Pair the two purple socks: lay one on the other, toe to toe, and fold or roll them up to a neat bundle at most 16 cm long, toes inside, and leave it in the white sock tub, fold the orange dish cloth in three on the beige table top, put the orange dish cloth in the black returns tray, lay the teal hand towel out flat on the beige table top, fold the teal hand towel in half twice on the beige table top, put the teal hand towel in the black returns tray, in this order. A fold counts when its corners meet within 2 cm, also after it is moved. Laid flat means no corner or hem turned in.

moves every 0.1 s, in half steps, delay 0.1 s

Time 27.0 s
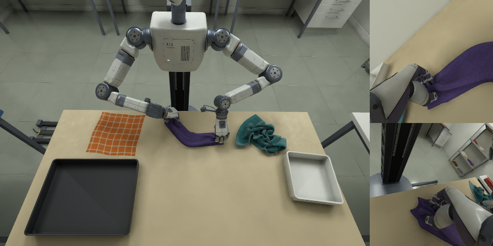C557 R481736417500600499578500562023t515528625i521565626m504565626r488565622l472567609e393696436 L550736386500600500492500600021t515471624i521435625m504435625r488435622l473433609e621675452

hold
hold
Rt500497500i500503500m500503500r500503500l500503500 Lt500503500i500497500m500497500r500497500l500497500
hold
hold
hold
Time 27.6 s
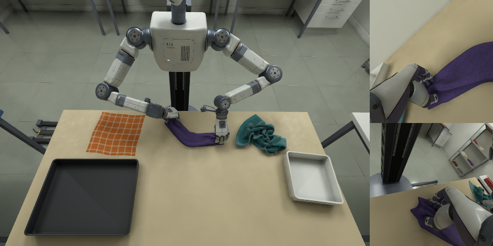C557 R481736417500600499578500563031t515524625i521570626m504570626r488571622l472572609e393696436 L550736386500600500492500600031t515476624i521430625m504430625r488429622l473428609e621675452

hold
hold
Rt501497500i500503500m500503500r500503500l500503500 Lt500503500i500497500m500497500r500498500l500497500
hold
Rt500498500 Ll500498500
Rt500499500
Rt500497500i500503500m500502500r500502500l500503500 Lt500503500i500497500m500497500r500497500l500497500
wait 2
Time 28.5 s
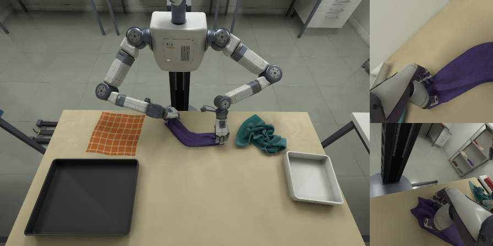C557 R481736417500600499578500563040t515519624i521575626m504574626r488575622l472577609e393696436 L550736386500600500492500600040t515481624i521425625m504425625r488425622l472423609e621675452

hold
R500492500t500497500i500502500m500503500r500503500l500502500 L500492500t500503500i500498500m500498500r500498500l500498500
R500470500 L500470500e504482494
R499448498t500496500i500504500m500504500r500504500l500504500 L498448501t501504500i500496500m500496500r500496500l500496500
R497438497500502500500 L496438501
R490440491500508500500 L486442507500506500500t500504500i500496500m500496500r500496500l500496500
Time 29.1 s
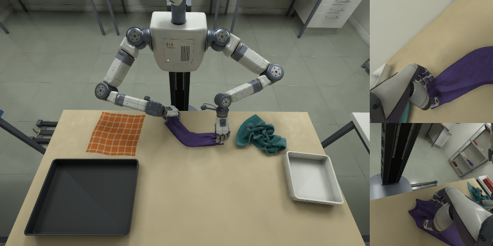C557 R481730417500600499578500563047t515516624i521578626m503578626r487578622l472580610e392694434 L550730387500600500491500600047t515484624i521422625m504422625r488422622l472420609e622673451

R478454480502520499500 L467456516499514498500t500503500
R468468469502530499500i500499500l501499500 L449472524500520500500t500503500i500497500m500497500r500497500l500498500
R462480463502536499500 L440486527500524500500
R459486461500538500500t500501500m501499500r500499500 L438492528500524500500t500502500i500498500m500498500r500498500l500498500
R459490461500538500500l500499500 L438496528500526500500
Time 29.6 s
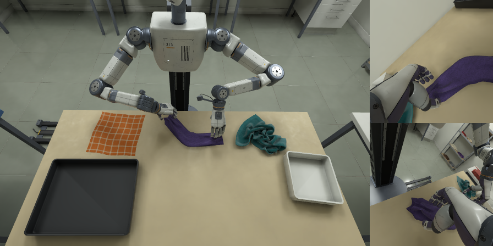C557 R475719411501600500589499546050t515514624i521579626m503579626r487580622l473582609e386689435 L541720391500600500505500600056t515488624i521418625m504418625r488417622l472415609e620672448

R459488461499536498500t500502500i500497500r500498500l500498500 L436496529500526500500t500502500i500498500m500498500r500498500l500498500e477510470
R459488461499536498500i500498500m500499500 L435496531500526500500t500502500r500498500e474510469
R459490461500538500500t500502499i500498499m500499499r500498499 L433498532500526500500t500503500i500498500m500498500r500497500l500498500e469514466
R461490461502538499500t500501500m500498500l500499500 L429500533500528500500
R461488461499536498500t500502500i500498500m500499500r500498500l500498500 L425502535498530501500t500503500i500497500m500497500r500497500l501498500
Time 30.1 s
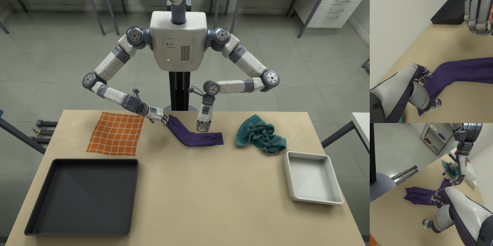C557 R464716401501600500599499513046t515516624i521576626m504578625r488578622l473580609e377684443 L524719399500600499528501596061t515491624i521415625m504415625r488415622l472412609e613675440

R459488461499536498500t500507500i500495500m500498500 L420502537499532503500
R460488463500536500500t500501500i500499500m500499500r500498500l500498500 L415506540501534502500t500503500i500497500m500497500r500497500l500498499
R462488463500536500500t500507499i500496499m500496499 L409510542500536500500e438522456
R465490466499534498500t500499500i500499500m499500500r500498500l500498500 L409514542500536500500t500503500i499497500m500497500r500498500l499496499e434520457
R465490468499532498500t500505500i500497500m500499500 L409514542501538502500t500502500e432520462
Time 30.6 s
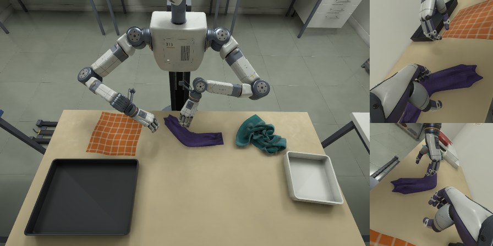C557 R453713390502600500597498477036t515522624i521572625m504574625r488575621l473577609e370680449 L499721410500600499558501581069t515495624i521411625m504411625r488410622l473412609e595683427

R469492471498528501500t500499500i500501500r500498500l500498500 L413514541501536502500t500502500i500498500r500498500l500495498e431522467
R474492473498524501500t500505500i500498500m500498500r500499500e488484508 L423512535500530500500l500497499e437516471
R480492479500518500500t500498500i500501500m500498500 L440510527498524501500
R488496489500510500500 L469506515
L491502505501504502500
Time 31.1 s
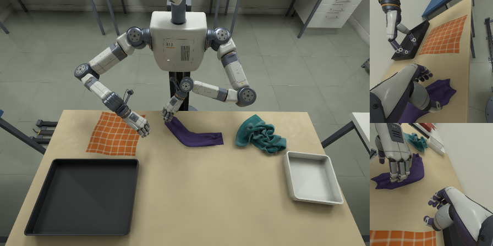C557 R446711383503600499590497457032t515525624i521571625m504573625r488573622l473575609e367677451 L481724419499600499577501564073t515497624i521409625m504409625r487408622l473407608e582686421

R503500501
hold
L500508500
L498526501
L498540501
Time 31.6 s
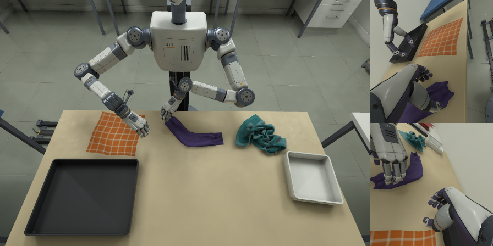C557 R446710383503600498589497455036t515522624i521572625m504573625r488573622l473575609e367677451 L479724420498600499578502562073t515497624i521409625m504409625r487408622l472407608e581687421

L498546501
L498544501
L499540503
L498530501
L500518500
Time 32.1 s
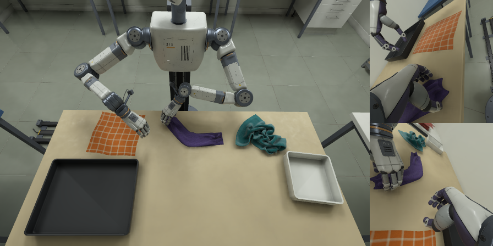C557 R446711383503600498590497456036t515522624i521572625m504573625r488573622l473575609e367677451 L479735420499600499578502562073t515497624i521409625m504409625r487408622l472407608e582692425

hold
hold
Lt500497500i500502500m500501500r500507500l500506502
Lt501489500i500506500m500503500
Lt501481500i500510501m501505500l500505501
Lt501480499i500509500m501506499r500503500l500503500
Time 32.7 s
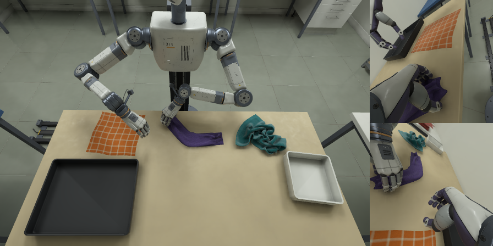C557 R446710383503600498590497456036t515522624i521572625m504573625r488573622l473575609e367677451 L479737420499600499578502562071t515496624i521411625m504410625r488414622l472411609e582693425

L499504498t501482499i500508500m500507500r500504500l500504500
Lt501490499i500507499m500507500r500508500l500507500
Lt500495499i500505499m500507500r500509500
Lt500500499i500502500m500503500r500505500l500504500
Lt500507500i500496500m500498500r500497500l500498500
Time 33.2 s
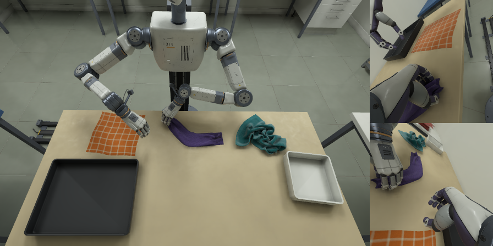C557 R446711383503600498590497456036t515522624i521572625m504573625r488573622l473575609e367677451 L479737420499600499578502562040t516477624i521425625m504421625r488423622l473420610e582693425

Lt499512501i500492500m500495500r500492500l500495500
Lt499512501i500493500l500495500
Lt499512501l500496500
Lt500510501
Lt500508500
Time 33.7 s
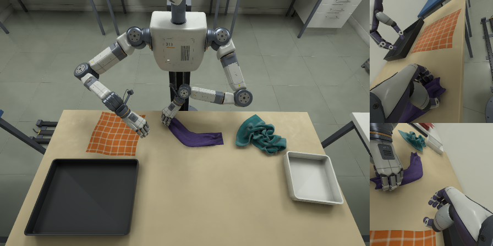C557 R446710383503600498590497456036t515522624i521572625m504573625r488573622l473575609e367677451 L479737420498600499578502562054t515486624i521417625m504417625r488417622l472415610e582693425

Lt500502500i500502500m500502500r500502500l500502500
Lt500494500i500503500m500501500r500506500l500506500
Lt501485499i500506500m500502500
Lt501478498i500509500m500504500
Lr500502500l500502500
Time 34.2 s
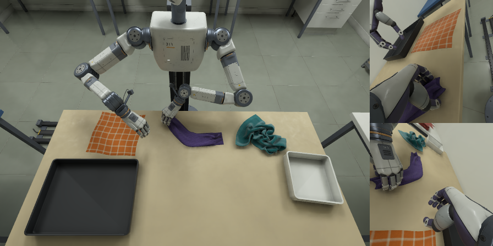C557 R446710383503600498590497456036t515522624i521572625m504573625r488573622l473575609e367677451 L479737420499600499578502562053t515488624i521420625m504418625r488421622l472419610e582693425

Lt501487498i500507499m500506499r500505500l500505500
Lt500497500m500506500r500507500l500507500
Lt500502501i500503500r500507500l500507500
Lr500505500
Lt499505501i500499500r500501500l500501500
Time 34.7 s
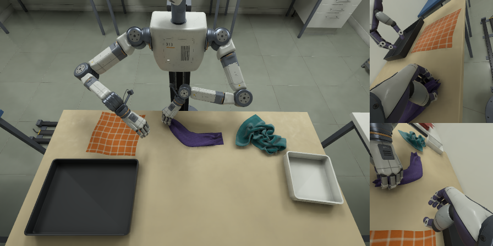C557 R446710383503600498590497456036t515522624i521572625m504573625r488573622l473575609e367677451 L479737420498600499578502562026t516469622i521430624m504426625r488429622l472427610e582693426

Lt499508501i500497500m500499500r500497500l500497500
Lt499511502i500495501m500498501r500494500l500494500
Lt499511502r500494500
Lt499511501m500498500
Lt500510501i500499500r500499500
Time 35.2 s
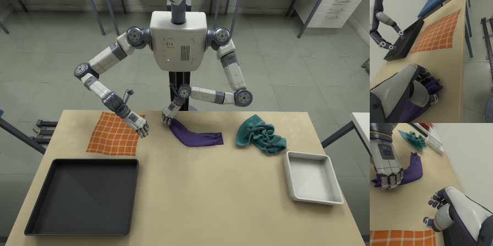C557 R446710383503600498590497456036t515522624i521572625m504573625r488573622l473575609e367677451 L479737420498600499578502562036t515476624i521425626m504425626r488424622l472423610e582693425

Lt500510501
Lt500504501i500502500m500503500r500503500l500502500
Lt500495500i500504500m500502500r500507500l500506500
Lt501487498i500508499m500503500
Lt501481496i500510498m500504499
Lt501483496m500504499r500503500l500503500
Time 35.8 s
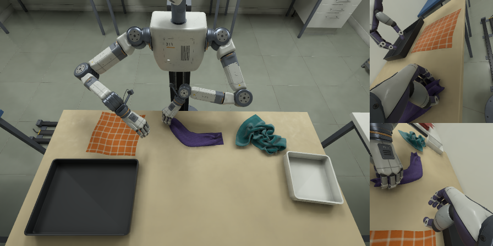C557 R446710383503600498590497456036t515522624i521572625m504573625r488573622l473575609e367677451 L479737420499600499578502562035t515478624i521429625m504427625r488430622l472428610e582693425

Lt501490498i500506499m500504499r500504500l500504500
Lt500499500i500502500m500503500r500504500l501504499
Lr500504500l501504499
Lt500501501i500501500m500502500r500503500l500503500
Lm500502500
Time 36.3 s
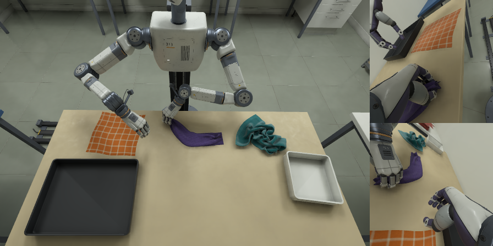C557 R446710383503600498590497456036t515522624i521572625m504573625r488573622l473575609e367677451 L479738420498600499578502562014t516463621i521437624m504432624r488435622l473433609e582693426

Lt500493498i499505499m500503499r500502500l500502500
Lt501489496i499507498m500504499r500502500
Lt501490497m500504500r500502500l500502500
Li500505499m500503500
Lt501493498i500506499m500502500r500502500l500502500
